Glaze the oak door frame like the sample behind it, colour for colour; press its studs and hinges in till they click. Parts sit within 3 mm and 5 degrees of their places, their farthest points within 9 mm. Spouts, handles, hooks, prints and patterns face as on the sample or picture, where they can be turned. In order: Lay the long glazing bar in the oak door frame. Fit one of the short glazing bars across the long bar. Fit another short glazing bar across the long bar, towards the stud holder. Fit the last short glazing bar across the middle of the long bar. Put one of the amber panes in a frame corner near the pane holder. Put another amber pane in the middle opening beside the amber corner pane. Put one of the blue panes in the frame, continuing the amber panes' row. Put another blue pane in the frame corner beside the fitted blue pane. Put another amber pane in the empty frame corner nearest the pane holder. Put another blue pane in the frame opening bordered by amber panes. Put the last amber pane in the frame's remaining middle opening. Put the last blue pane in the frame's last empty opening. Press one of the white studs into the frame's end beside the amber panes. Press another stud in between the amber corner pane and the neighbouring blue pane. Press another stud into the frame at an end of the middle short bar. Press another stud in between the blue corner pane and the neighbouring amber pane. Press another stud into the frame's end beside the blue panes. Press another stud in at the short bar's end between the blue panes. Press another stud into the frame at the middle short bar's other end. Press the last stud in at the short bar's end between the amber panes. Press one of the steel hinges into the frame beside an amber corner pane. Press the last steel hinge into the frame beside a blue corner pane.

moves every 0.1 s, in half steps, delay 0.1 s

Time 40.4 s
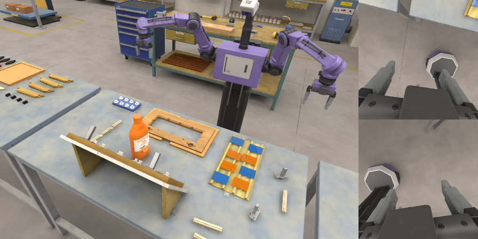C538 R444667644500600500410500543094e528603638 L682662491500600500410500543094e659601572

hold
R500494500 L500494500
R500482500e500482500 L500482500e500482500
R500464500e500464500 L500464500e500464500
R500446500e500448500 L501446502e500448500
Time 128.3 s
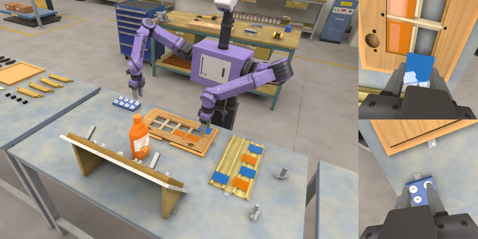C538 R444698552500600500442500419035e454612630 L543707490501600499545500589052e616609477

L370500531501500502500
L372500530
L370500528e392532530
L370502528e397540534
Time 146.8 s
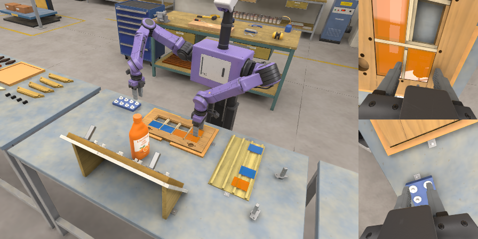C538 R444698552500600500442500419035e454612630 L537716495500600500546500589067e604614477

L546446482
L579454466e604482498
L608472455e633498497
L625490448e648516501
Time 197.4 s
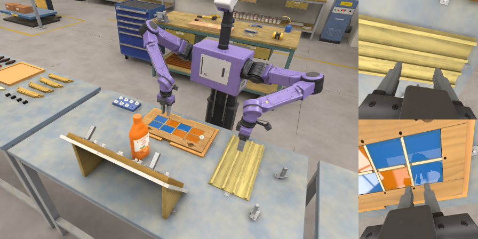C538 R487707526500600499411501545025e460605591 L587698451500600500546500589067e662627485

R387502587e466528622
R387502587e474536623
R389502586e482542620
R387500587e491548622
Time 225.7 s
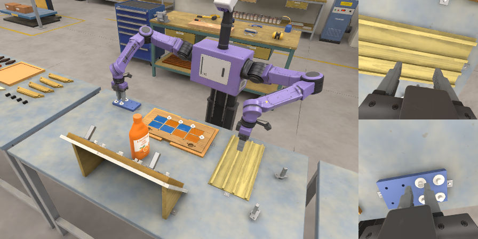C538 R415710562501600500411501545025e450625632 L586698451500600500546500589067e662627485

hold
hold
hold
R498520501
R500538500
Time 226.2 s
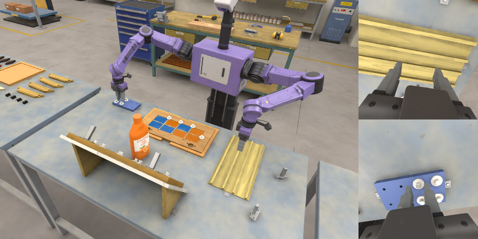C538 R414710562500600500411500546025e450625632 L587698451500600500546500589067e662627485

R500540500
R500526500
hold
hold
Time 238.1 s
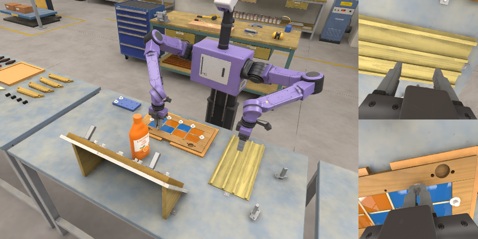C538 R480712498500600500411500546011e470612568 L587698451500600500546500589067e661627485

R497510500
R498510501
R500510500
R501514502
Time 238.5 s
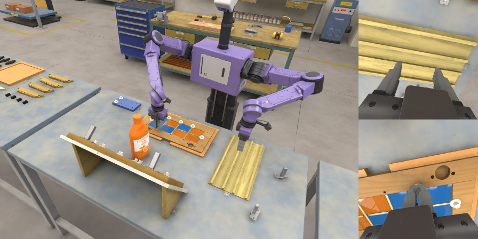C538 R480713498500600500411500546011e469613568 L586698451500600500546500589067e662627485

R500526500
R500538500
R500542500
R500548500
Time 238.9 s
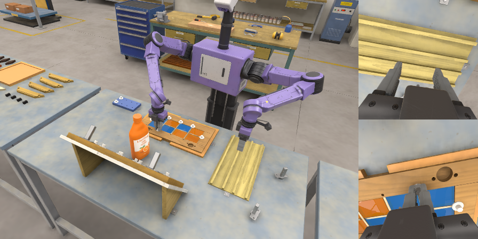C538 R480716498500600500411500546011e470614567 L587698451500600500546500589067e661627485

R500550500
R498546501
R498522501e493514500
R498500501
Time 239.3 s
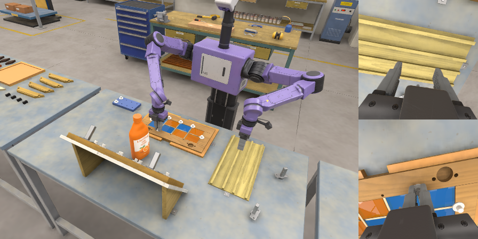C538 R480716498499600498411500546011e470614566 L587697452500600500546501589067e661626485

R498494501
R500494500
hold
hold
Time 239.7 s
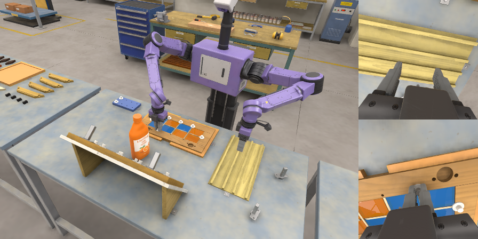C538 R480716498500600499411500546011e469614567 L586698451500600500546500589067e662627485

hold
R500494500
R500494500500500500517
hold
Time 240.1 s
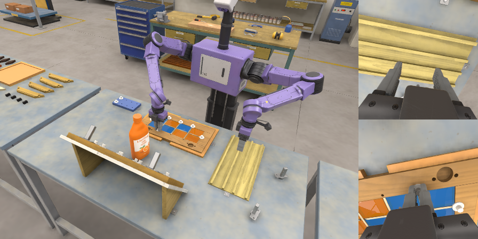C538 R480716498500600500411500545014e469614567 L586698451500600500546500589067e662627485

hold
hold
R498494501
R500482500
R490466510500500500497
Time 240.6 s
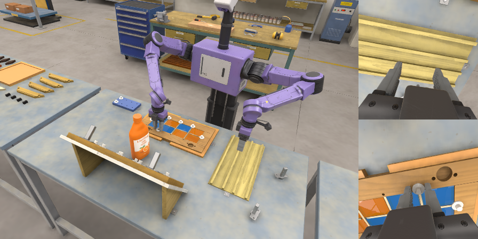C538 R480715498500600500411500546028e469614567 L586698451500600500546500589067e662627485

R472458527
R447462550
R425476570e455482576
R408490585e449492587
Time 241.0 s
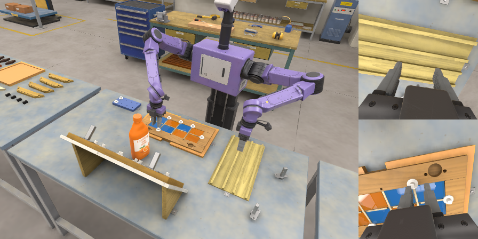C538 R476709501499600499411500546025e467609572 L587698451500600500546500589067e661627485

R403498591e450500592
R401500592e455502593
R404500593e460506592
R403500591e465510593
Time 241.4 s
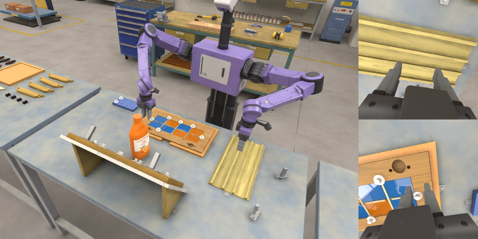C538 R460708516500600499411500546025e459609588 L586698451500600500546500589067e662627485

R401500592e470516592
R401500592e476520591
R401500592e479522588
R401500592e484526585
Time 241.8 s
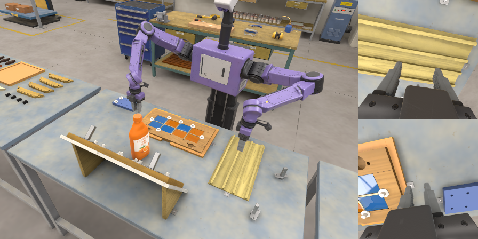C538 R443707531500600499411500546025e453611604 L587698451500600500546500589067e662627485

R403500591e488528580
R401500592e491532575
R400500590e495534572
R401502592e496536564
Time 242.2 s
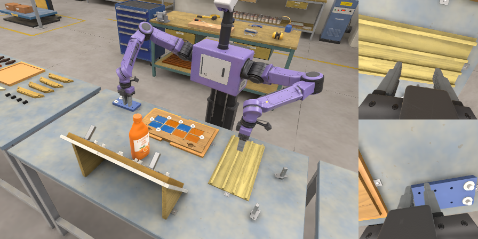C538 R426707547500600499411500545025e451616619 L587698451500600500546500589067e662627485

R401502592e498536556
R411506582e498530538
R432516563e497526524
R456518538e497518510
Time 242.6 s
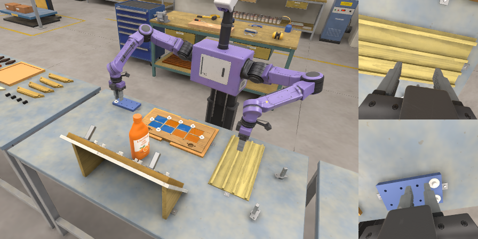C538 R410708562500600499411501546025e450622629 L586698451500600500546500589067e662627485

hold
R492504506
hold
hold
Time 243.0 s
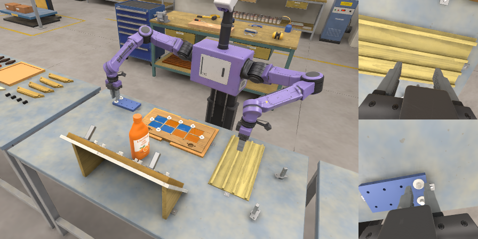C538 R404710567500600499411500546025e450624631 L586698451500600500546500589067e662627485

R498520501
R498538501
R498540501
R500526500
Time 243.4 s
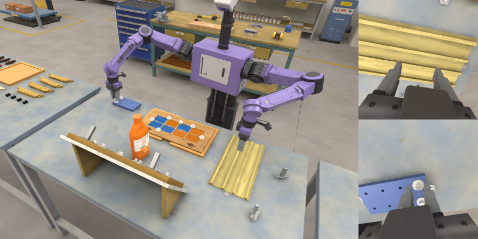C538 R404713568500600500411500546025e450625630 L587698451500600500546500589067e662627485

hold
R502502499500500500500
hold
R500500500500500500475
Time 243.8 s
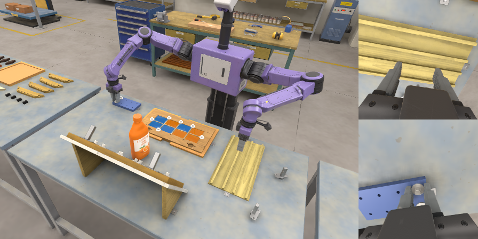C538 R404716568500600500411500546025e449625629 L586698451500600500546500589067e661627485

R500500500
hold
hold
R502494499
R508466494
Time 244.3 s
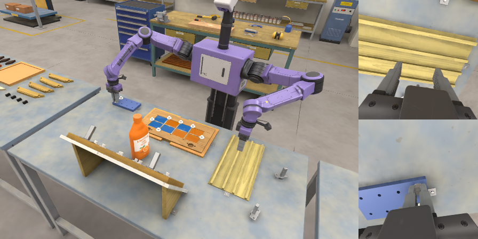C538 R404716567500600500411500546011e449625629 L586698451500600500546500589067e661627485

R520438483e508480511
R549434458e508472501
R579450435e506466481
R599474418e504462460
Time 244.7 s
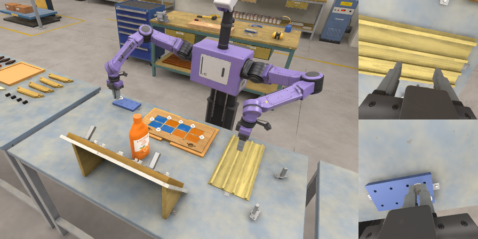C538 R409707563499600499411500546011e450623630 L586698451500600500546500589067e661627485

R607492412e504460446
R609500408e504462433
R610502410e507464427
R609500408e510466420
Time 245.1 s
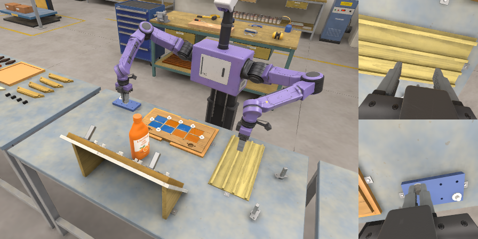C538 R426705548499600500411499546011e451616622 L586698451500600500546500589067e661627485

R611500407e513468415
R611500407e519472408
R611500407e524476405
R609500408e528480404
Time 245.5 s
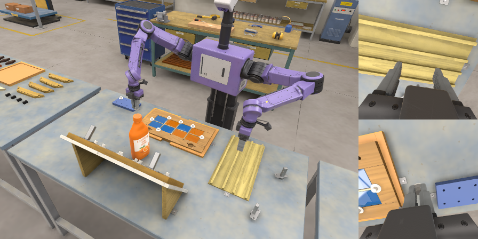C538 R445706533499600500411499546011e453610607 L587698451500600500546500589067e661626485

R609500408e534484403
R611500407e538490402
R611500407e544494403
R611500407e550500404
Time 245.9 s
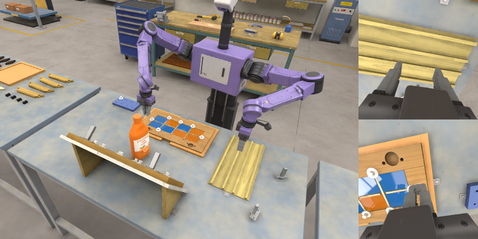C538 R464706517499600500411499546011e459607591 L586698451500600500546500589067e661627485

R609500408e553504406
R609500408e559510407
R609500408e561516410
R604508412
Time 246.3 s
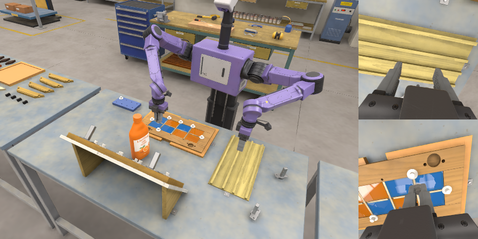C538 R482706502499600501411499546011e468607574 L586698451500600500546500589067e661627485

R593516420
R564528442
R534536469
R512528489
